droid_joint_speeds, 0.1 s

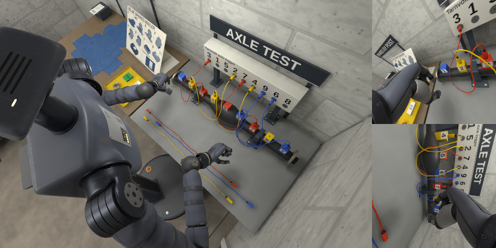R joints 14 44 -66 122 -26 -69 20, 433 -183 152, 51 -52 -68, 72 70 0, 12, tips 15 28 124, 16 66 125, 6 44 74, -10 40 66, -21 39 60. L joints -20 27 -19 136 -31 -92 74, 358 301 192, 19 13 -97, -64 -74 -22, 12, tips 15 -28 124, 15 -66 125, 6 -44 74, -10 -40 66, -21 -39 59. Torso joints 914. Base. Camera 270 -334 1027, 7 42 -91, 88 -46 -14

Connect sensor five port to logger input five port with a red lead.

[-0.28, 0.03, 0.09, -0.38, -0.36, -0.12, 0.62, 0.88, 0.000, 0.000, 0.000, 0.000, 0.000, 0.000, 0.000, 0.000, 0.000, 0.000, 0.000, 0.000, 0.000, 0.000, 0.000, -0.23, 0.21, -0.26, 0.02, -0.21, -0.14, -0.30, 0.88, 0.000, 0.000, 0.000, 0.000, 0.000, 0.000, 0.000, 0.000, 0.000, 0.000, 0.000, 0.000, 0.000, 0.000, 0.000, -0.008, 0.000, 0.000, 0.00]
